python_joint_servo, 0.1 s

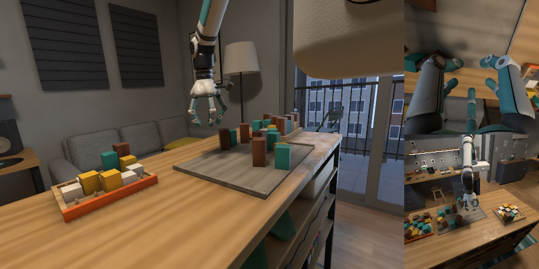R joints 12 51 79 1 50 -67, 680 -124 151, 0 1 -100, 58 81 1, 62, tips 0 -38 147, 37 -12 147, 23 32 147, -23 32 146, -37 -12 146. Torso joints 830. Base. Camera 122 285 257, 81 -55 -22, -58 -81 -8
arm.servo_j([0.204, 0.888, 1.386, 0.018, 0.872, -1.163])
arm.gripper.move(0.062)
arm.move_thumb(0.000, -0.038, 0.147)
arm.move_index(0.037, -0.012, 0.147)
arm.move_middle(0.023, 0.032, 0.147)
arm.move_ring(-0.023, 0.032, 0.146)
arm.move_little(-0.037, -0.012, 0.146)
torso.move(0.830)
base.move(0.000, 0.000, 0.000)

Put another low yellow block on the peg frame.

arm.servo_j([0.299, 0.921, 1.325, 0.005, 0.893, -1.171])
arm.gripper.move(0.061)
arm.move_ring(-0.023, 0.031, 0.146)
arm.move_little(-0.037, -0.012, 0.147)
